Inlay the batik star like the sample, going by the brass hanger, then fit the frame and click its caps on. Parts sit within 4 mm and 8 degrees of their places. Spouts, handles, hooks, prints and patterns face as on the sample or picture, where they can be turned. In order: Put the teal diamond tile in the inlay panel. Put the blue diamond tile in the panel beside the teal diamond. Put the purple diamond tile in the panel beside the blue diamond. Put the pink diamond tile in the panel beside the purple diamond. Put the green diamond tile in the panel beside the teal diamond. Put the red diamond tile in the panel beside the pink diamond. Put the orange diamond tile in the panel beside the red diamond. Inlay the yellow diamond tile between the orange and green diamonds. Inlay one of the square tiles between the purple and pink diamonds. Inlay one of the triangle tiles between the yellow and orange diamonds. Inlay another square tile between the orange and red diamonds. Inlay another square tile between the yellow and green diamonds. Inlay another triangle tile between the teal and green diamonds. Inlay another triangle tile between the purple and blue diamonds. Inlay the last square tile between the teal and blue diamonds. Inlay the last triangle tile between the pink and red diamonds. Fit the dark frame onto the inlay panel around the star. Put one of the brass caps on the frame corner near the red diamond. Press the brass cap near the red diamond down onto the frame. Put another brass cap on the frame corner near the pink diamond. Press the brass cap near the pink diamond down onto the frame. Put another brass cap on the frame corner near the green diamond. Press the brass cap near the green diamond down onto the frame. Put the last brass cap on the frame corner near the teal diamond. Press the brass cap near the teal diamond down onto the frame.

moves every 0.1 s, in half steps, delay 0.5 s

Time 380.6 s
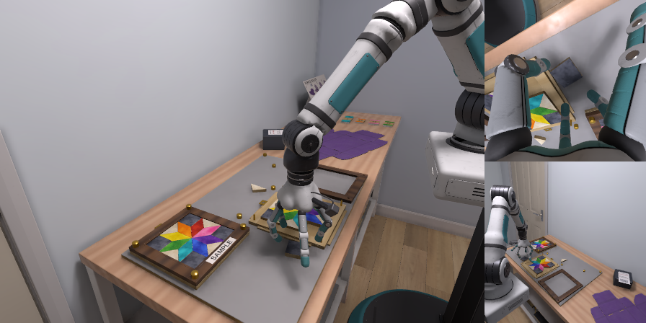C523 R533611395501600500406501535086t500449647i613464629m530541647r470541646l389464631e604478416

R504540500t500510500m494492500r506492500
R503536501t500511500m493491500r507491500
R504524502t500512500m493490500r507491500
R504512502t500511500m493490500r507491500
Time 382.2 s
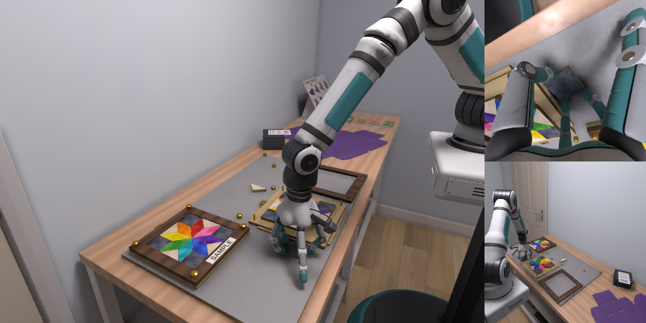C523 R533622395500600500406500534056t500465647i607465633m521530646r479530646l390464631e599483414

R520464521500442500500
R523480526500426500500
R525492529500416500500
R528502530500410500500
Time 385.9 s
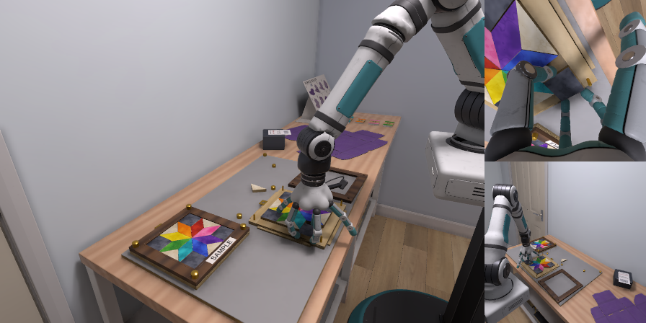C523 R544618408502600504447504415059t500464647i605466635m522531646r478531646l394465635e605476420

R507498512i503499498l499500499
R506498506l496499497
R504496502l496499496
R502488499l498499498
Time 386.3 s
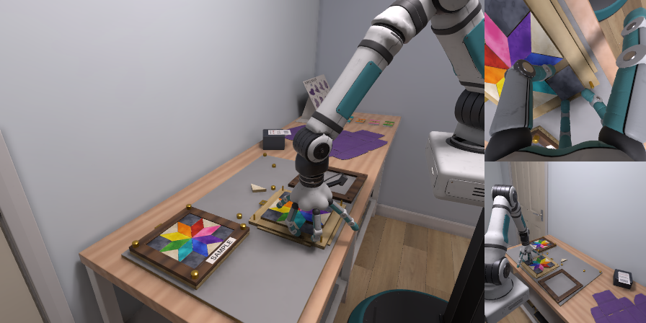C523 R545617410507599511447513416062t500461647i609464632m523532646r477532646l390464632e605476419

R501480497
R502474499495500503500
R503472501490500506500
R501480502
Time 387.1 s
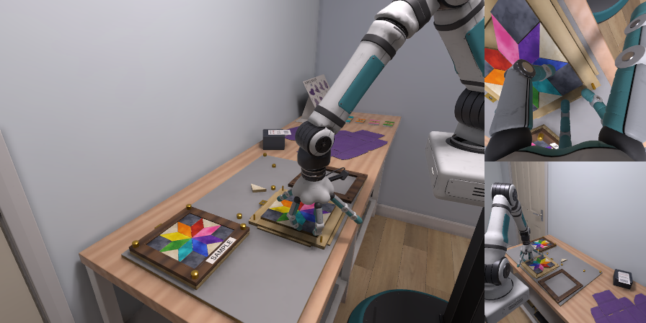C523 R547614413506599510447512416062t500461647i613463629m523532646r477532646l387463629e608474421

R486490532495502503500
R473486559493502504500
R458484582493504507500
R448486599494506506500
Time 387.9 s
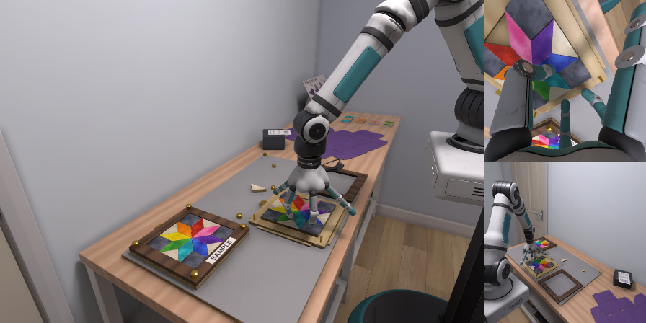C523 R543610419503600503446504416062t500461647i613463629m523532646r477532646l387463629e609472426

R440504614501506502500
R446510603
R454512586501504502500
R469510561
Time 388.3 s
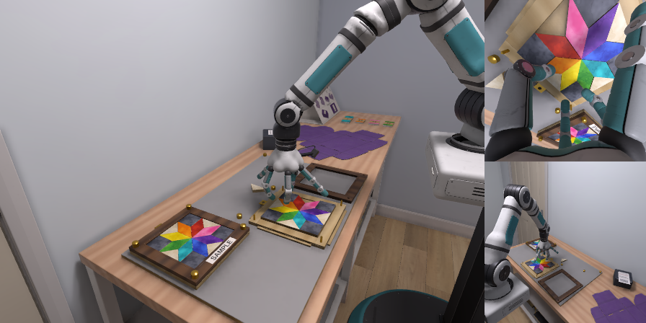C523 R530608443501600499442500419062t500461647i613463629m523532646r477532646l387463629e604476437

R484506535501502502500
R495502515
hold
hold
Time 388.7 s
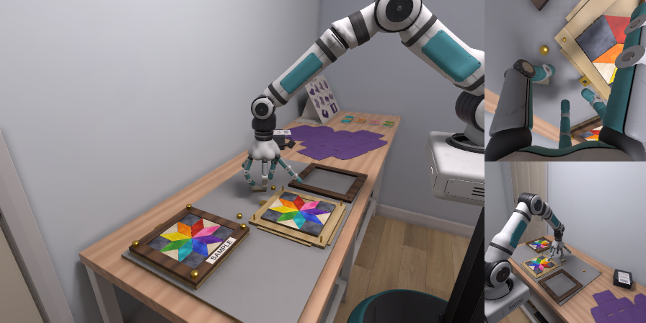C523 R516609467500600499439499421062t500461647i613463629m523532646r477532646l387463629e596486448

hold
hold
R503516501t500502500m499499500r501499500
R503532501502502499500t500506500m497496500r503496500
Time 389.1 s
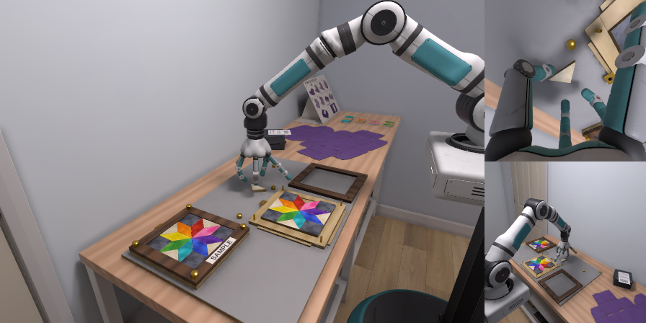C523 R511611476500600499438499422062t500461647i613463629m523532646r477532646l387463629e592492453

R502540499t500509500m495493500r505493500
R502536499t500511500m494491500r506492500
R503524501t500511500m493490500r507491500
R503512501t500511500m493490500r507491500
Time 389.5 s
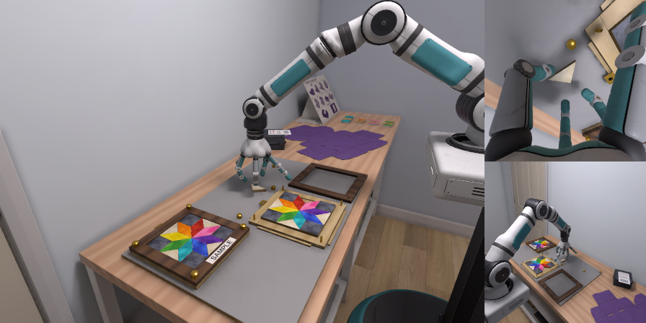C523 R511612476499600500438499422062t500461647i613463629m523532646r477532646l387463629e592492453

R503504501t500506500m497496500r506492500
Rt500505500m497496500r503496500
Rt500502499m499499499r500499499
Rt500503499i499501501m499498499l501500501
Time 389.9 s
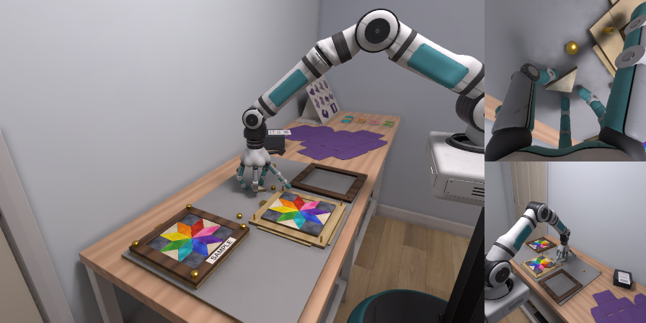C523 R511620476500600500437501422044t500471647i613463629m518525647r482525646l387463629e590496453

Ri498501502r500499499l502501502
Rt500502499i497501503
R501496502i497501503l502501502
R501484502
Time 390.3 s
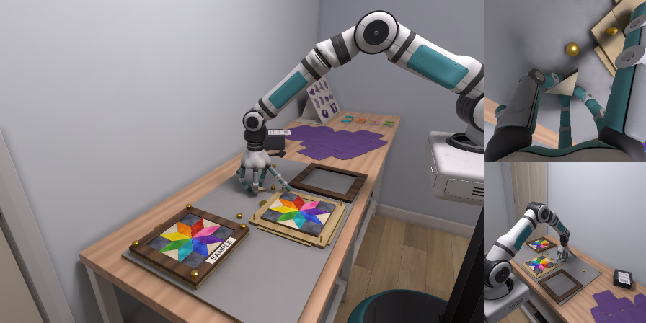C523 R511622476500600500437500422028t500479647i613463629m513518647r487518647l387463629e589497453

R504470500
R512454497
R524446490500498500500
R547448481500496500500
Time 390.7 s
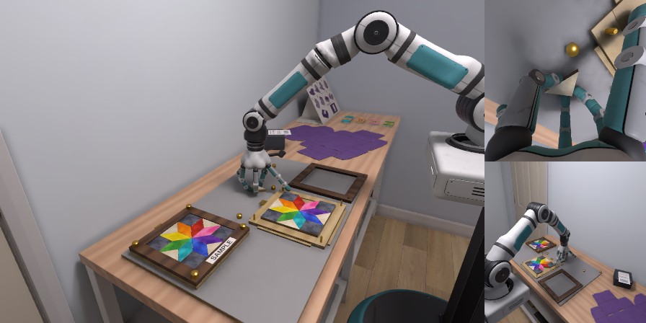C523 R511622476500600500437500422028t500479647i611464631m513518647r486519646l389464631e589497453

R569462472500494500500
R588480463499494498500
R601494457499492498500
R606502454500492500500
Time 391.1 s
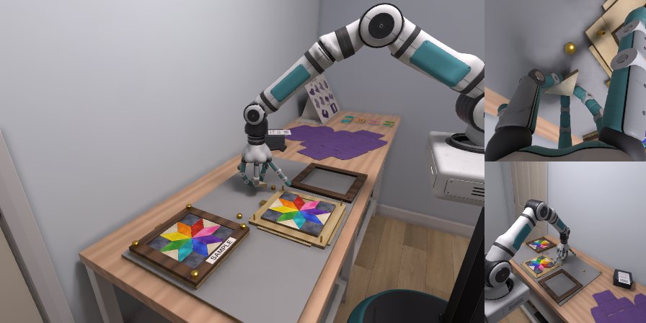C523 R512614476500600500437500422028t500479647i609465633m513518647r486519646l390464632e591493453

R604508455500492500500
R595514461499494498500
R581516467499494498500
R556514477
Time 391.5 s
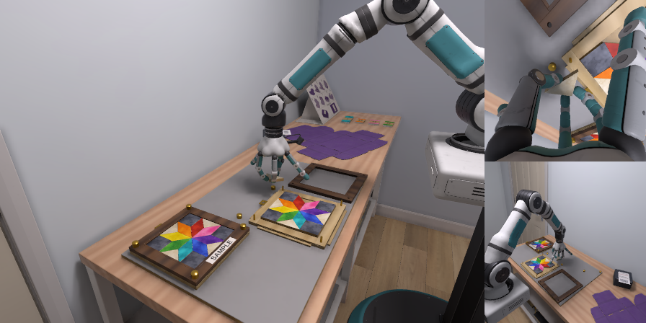C523 R528608469500600500440500420028t500479647i609465633m513518647r486519646l390464632e601480449

R534510486
R516504495499498498500
R506500499
hold
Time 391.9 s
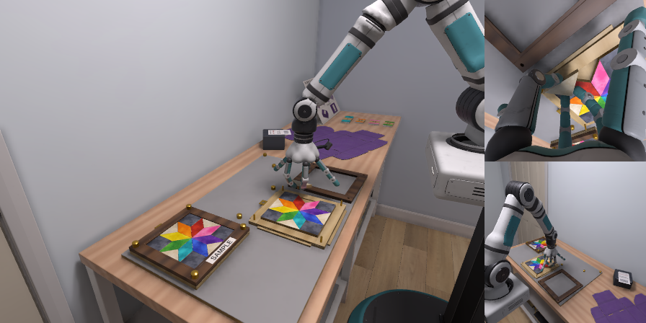C523 R550611459500600501445500417028t500479647i609465633m513518647r486519646l390464632e613470444

Rm499499499r502499499
R503500501
R503510501
R503518501
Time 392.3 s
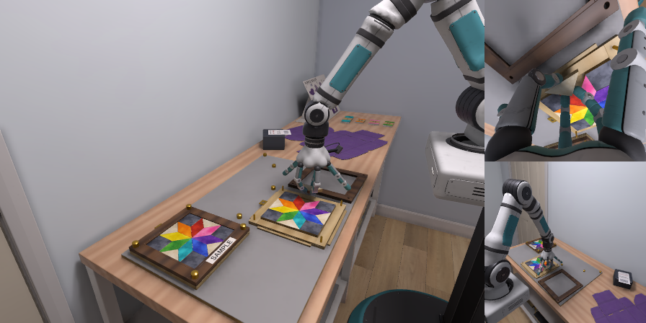C523 R556613457500600500447500415028t500479647i609465633m513518647r486519646l390464632e615468443

R501520502
R503518501
R503514501499500503500
R503508501
hold
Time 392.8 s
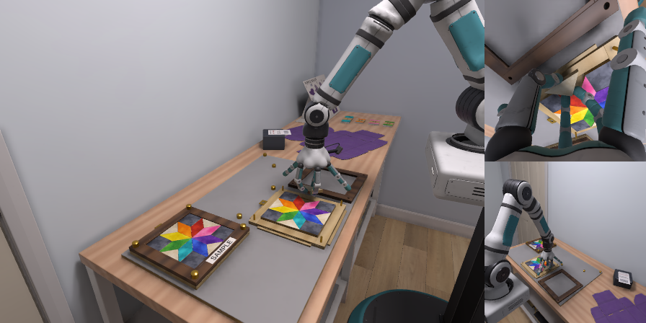C523 R556614456501600500447500415028t500479647i609465633m513518646r487519646l390464632e614469443

hold
hold
R501500502t500501500m499500500r500499500
Rt500501500m500499500r500499500
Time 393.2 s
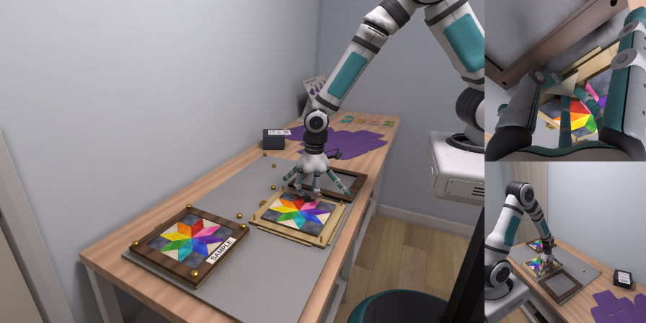C523 R556618456500600500447500415028t500479647i609465633m513518646r487519646l390464632e612471444

Rt500499500m500501500r500501500
R503496501497500502500m501501500r500501500
R504494500488500507500t500498500r499502500
R503492501483500510500t500498500m501502500
R498492497485500509500t500497500i501500499m501502500
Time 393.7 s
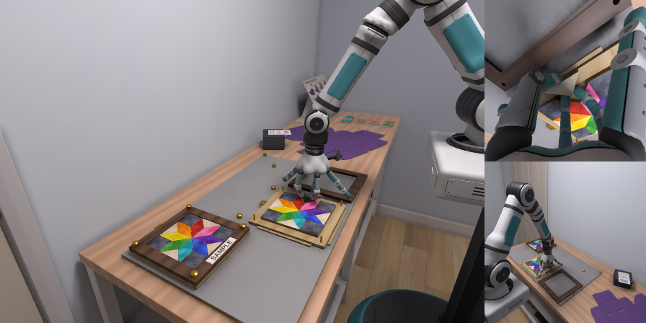C523 R556619457500600500447500415028t500479647i609465633m513519646r487519646l390464632e611471444

R492494486490500506500t500497500i502499498m501501500r499501500l498499498
R488496477i503499497r499500500
R486498473l498499498
R488498480
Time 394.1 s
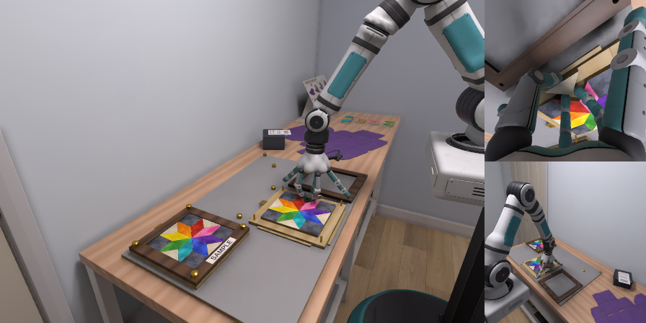C523 R556618456496600494447493416031t500478647i609465633m514519646r486520646l390464632e612471445

R492498486i504499496l498500498
R499498494
R502496499
R504488502l497499497
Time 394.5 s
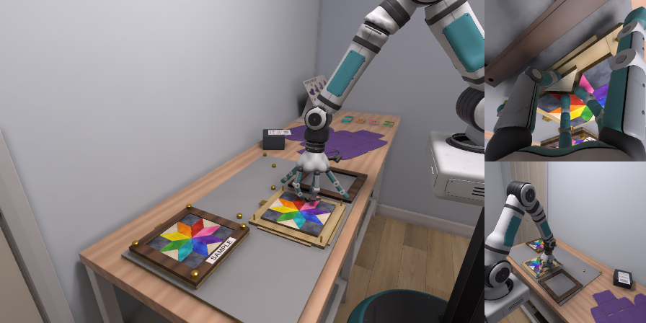C523 R553617452493599488447486416035t500475647i609465633m515521646r485521646l389464631e613470446

R505480504
R504474502505500497500
R503472501510500494500
R503480501
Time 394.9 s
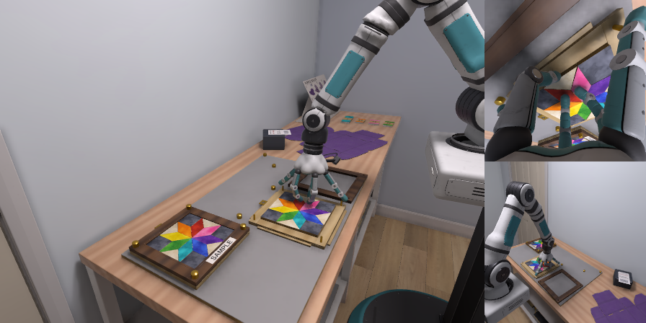C523 R551617450493599488447486416035t500474647i610465632m515521646r485521646l389464631e612471444

hold
R501500502500500500500
R501500502
R504498502t500499499m501501500r499501500
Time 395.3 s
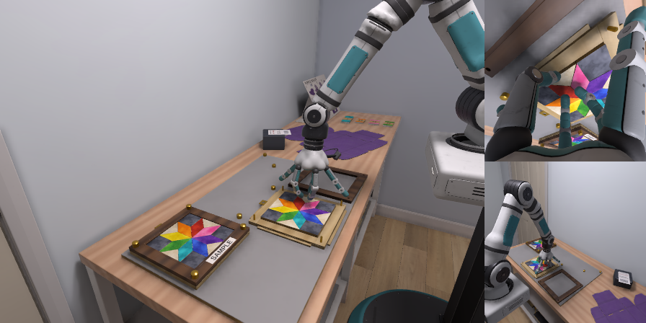C523 R552613450494599491447489416035t500474647i610465632m515521646r485521646l388464630e614469443

R513494513502500499500t500495499m503504500r497504500
R524492528505500497500t500492500m505507500r495507500
R542488554507502496500t500489500m507509500r494509500
R560486578507504496500t500489500m507510500r493509500
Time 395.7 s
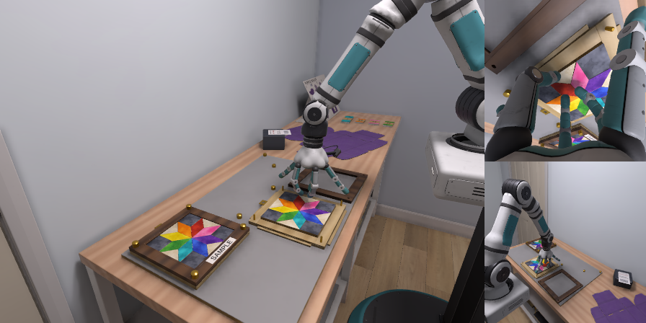C523 R552612450495600493447491416035t500474647i610465632m515521646r485521646l388464630e615468442

R574490598507504496500t500489500m507510500r493510500
R581496605507504496500t500489500m507510500r493510500
R578504600t500488500m507510500r493510500
R566508586502502499500t500488500m507510500r493510500
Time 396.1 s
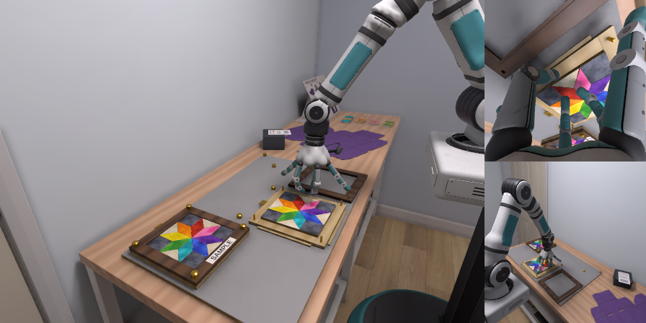C523 R555611455497600495447494416046t500469647i610465632m518525646r482525646l388464630e617467443

R546508561t500488500m507510500r493510500
R529506536502502499500t500489500m508510500r493510500
R514502515t500489500m508510500r492510500
R505500504t500489500m507510500r492510500
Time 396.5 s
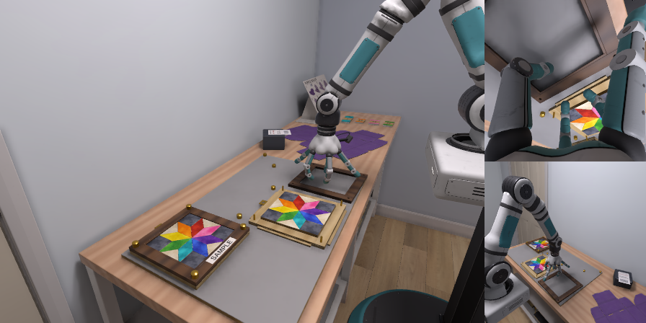C523 R571609476500600499444499417073t500455647i610465632m526536647r474536646l388464630e624464449

Rt500488500m507510500r493510500
Rt500488500m507510500r493510500
Rt500490500m506508500r494508500
hold
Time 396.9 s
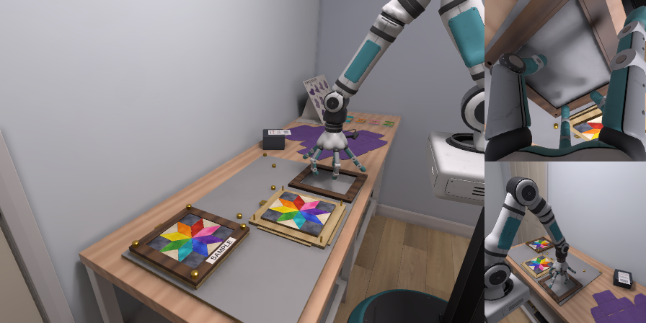C523 R580611488500600499443500418101t500441647i610465632m534547647r466547647l388464630e628465455

hold
hold
hold
R503516501
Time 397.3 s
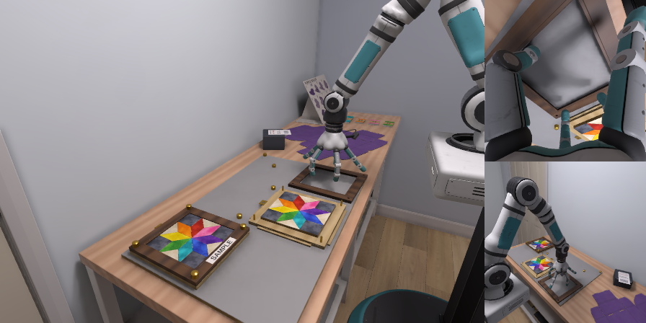C523 R580611488500600500443500418130t500427647i610465632m543559647r457559647l388464630e627465456

R503534501
R501540502
R500536500
R502524499
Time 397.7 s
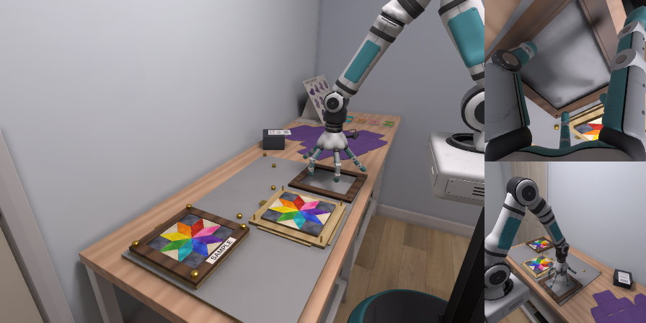C523 R580611488500600500443500418138t500423647i610465632m545562647r455562647l388464630e627465456

R504514500
R503504501
hold
hold
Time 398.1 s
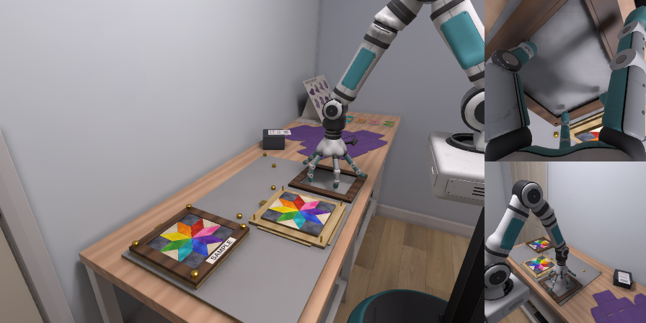C523 R580619488500600500443500418138t500423647i610465632m545562647r455562647l388464630e623468459

hold
Rt500494500m505506499r496506499
hold
Rt500494500m505506499r496506499
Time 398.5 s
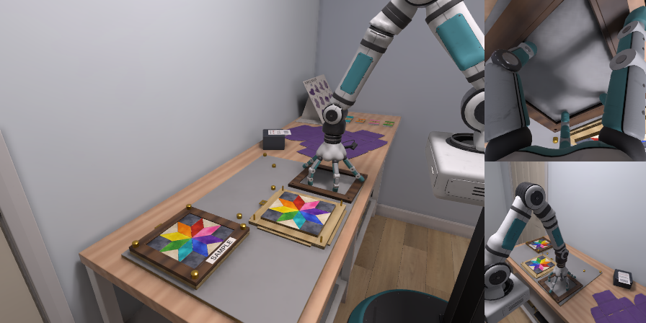C523 R580621488500600500443500418138t500423647i610465632m545562647r455562647l388464630e621470460

Rt500493499m504505499r496505499
Rm503505499r497505499
Rt500493498m503505499r497504499
Rt500491497m503507498r497505499
Rt500489496m504509497r497506498
Rt500487495m505512496r497508498
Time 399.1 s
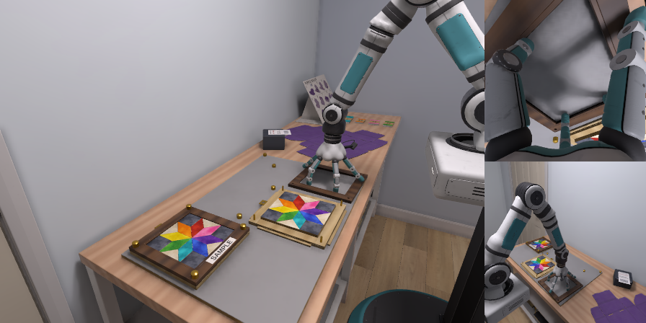C523 R580621488500600500443500418152t500417647i610465632m550568646r451568646l388464630e621470460

Rt500486494m506514494r496511496
Rt500484493m508517492r495513495
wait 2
R502488499
R501476497
R495460491
R488452480
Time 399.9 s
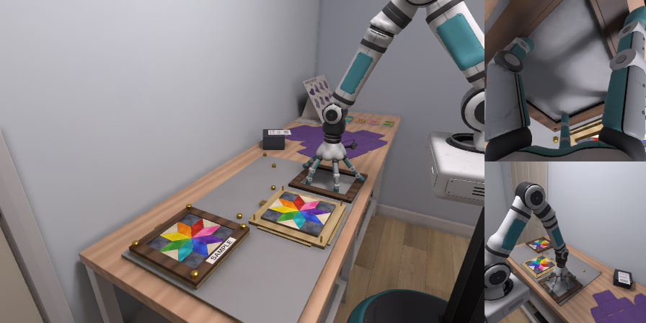C523 R580621488500600500443500418154t500417647i610465632m551570647r449570647l388464630e621470460

R472456458500498500500
R457468437
R443482418500498500500
R434492407
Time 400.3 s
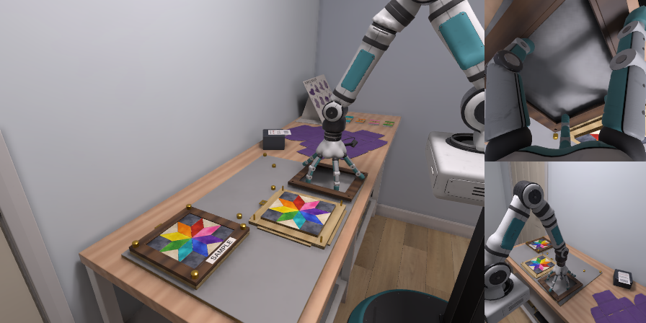C523 R579618488500600500443500418155t500418647i610465632m552571647r449571647l388464630e622468459

R433498402498496501500
R433500402
R433500402498498501500
R433502405498498501500
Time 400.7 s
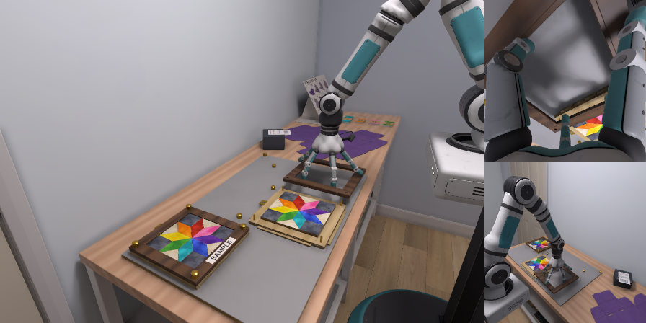C523 R572610477500600500444501417155t500418647i610465632m552571647r449571647l388464630e625465451

R440504413498496501500
R450504425
R464504449
R481504472
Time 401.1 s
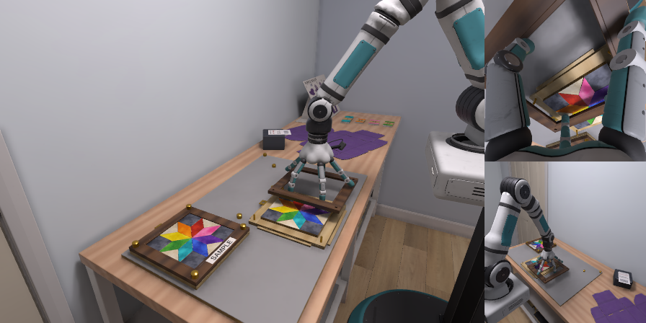C523 R556610455500600501445501416155t500418647i610465632m552571647r449571647l388464630e619466443

R493500488
hold
hold
hold
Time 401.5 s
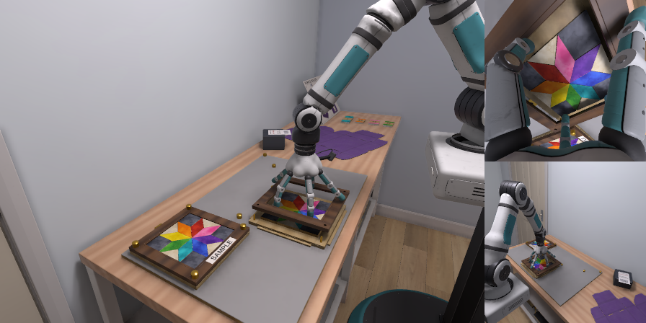C523 R544611437501600501447501415155t500418647i610465632m552571647r449571647l388464630e611471435

R505500501
R507502503498498501500
R504502502
R503502501
R503500501
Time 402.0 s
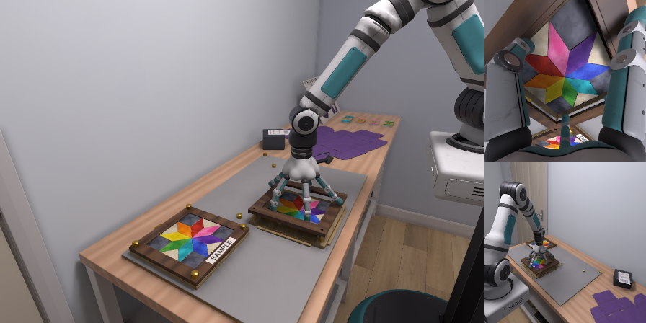C523 R542612434500600500447500415155t500418647i610465632m552571647r449571647l388464630e609472433

hold
hold
R500498500502500499500
R498500497503502498500
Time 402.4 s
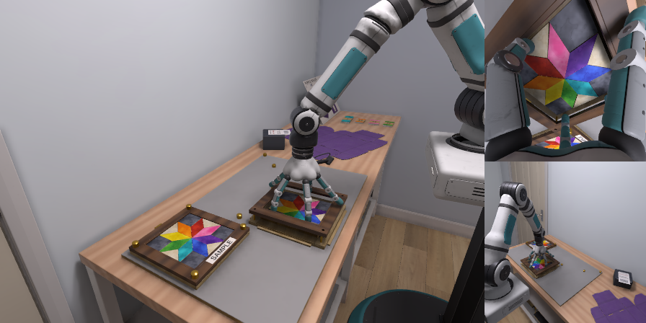C523 R542612434500600499448499415155t500418647i610465632m552571647r449571647l388464630e609472434

hold
R502498499
hold
hold
hold
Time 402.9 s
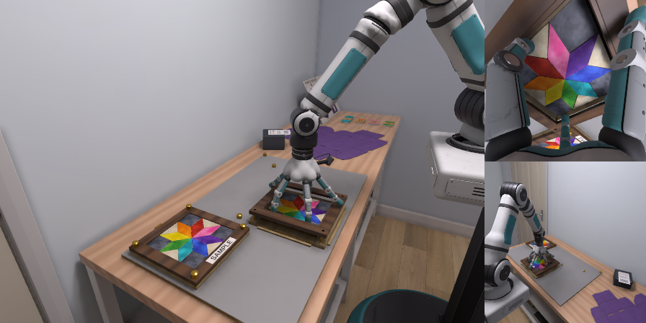C523 R542613434500600500448500415155t500418647i610465632m552571647r449571647l388464630e608472433

R504500502498498501500
R504502502
R503504501
R502504499
R503504501
hold
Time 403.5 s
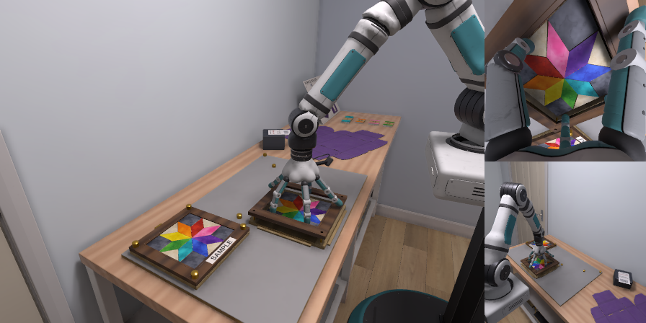C523 R542613434501600501447501415155t500418647i610465632m552571647r449571647l388464630e608473433

R503498501
hold
hold
R503504501t500501500m498498500r502497500l499500499
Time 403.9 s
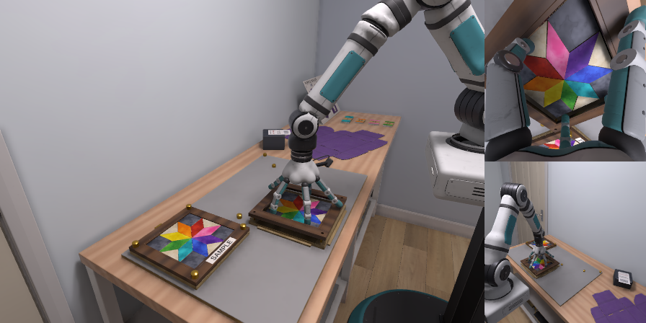C523 R542614434501600500448500415155t500418647i610465632m552571647r449571647l388464630e607473433

R503510501t500504500m496495500r504494500
Rt500508500m494492500r506492500
R503500501t500509500m493491500r506491500
Rt500507500m494491500r506491500
R503496501t500505500m494491500r506491500
R503490501t500504500m494491500r507491500
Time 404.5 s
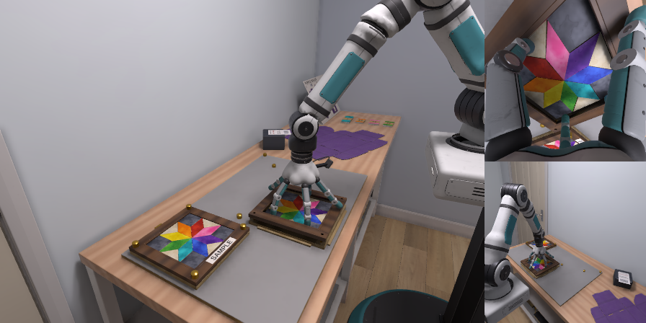C523 R542615434501600500448500415155t500418647i610465632m552571647r449571647l388464630e606474433

R503484501t500504500m494491500r507491500
R503476501t500506500m494491500r507491500
R502470503t500507500m493491500r507490500
R500476516t500508500m493491500r507490500
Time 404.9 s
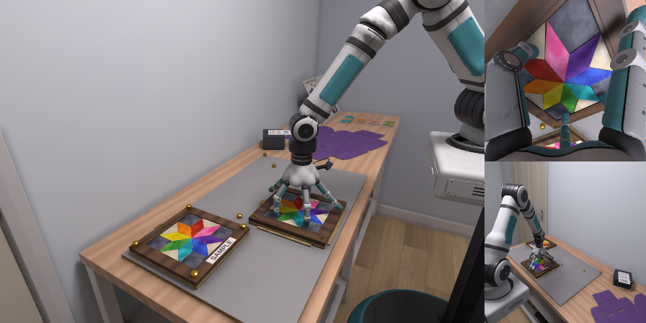C523 R542616434501600500448500415133t500427647i610465632m544561647r456561647l389464631e606474433

R499484536t500508500m493491500r507490500
R495486569t500508500m493491500r507490500
R493484596499498503500t500508500m493490500r507490500
R491484620499496503500t500509500m493490500r507490500
